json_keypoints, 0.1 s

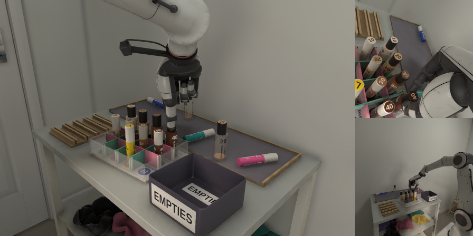R 630 2 913, 2 -2 -100, 69 72 0, 8, tips 22 46 176, 22 87 178, 10 64 89, -14 61 80, -31 59 72. Base. Camera 115 -455 1200, 71 60 -38, 65 -76 1
{"arm": {"points": [627.7, 4.3, 1032.5, 620.0, -8.3, 912.6, 639.2, 11.8, 912.5], "thumb": [21.9, 46.2, 176.4], "index": [22.4, 86.6, 177.8], "middle": [9.6, 64.1, 89.1], "ring": [-14.0, 61.1, 79.6], "little": [-30.9, 59.2, 72.2]}, "base": [0.0, 0.0, 0.000]}

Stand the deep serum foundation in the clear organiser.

{"arm": {"points": [627.6, 3.7, 1029.9, 622.9, -6.1, 910.0, 636.8, 8.3, 909.9], "thumb": [22.4, 57.3, 173.2], "index": [23.8, 75.7, 174.6], "middle": [9.5, 63.5, 89.4], "ring": [-14.4, 60.8, 79.7], "little": [-30.3, 59.0, 72.8]}}
